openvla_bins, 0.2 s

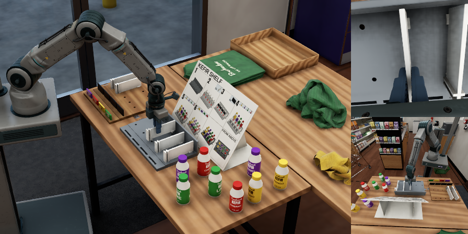R -76 53 2326, 1 82 58, 52 49 -70, 5. Base. Camera 1438, 0 -82 -58

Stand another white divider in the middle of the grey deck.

128 131 130 130 129 127 1 128 128 128
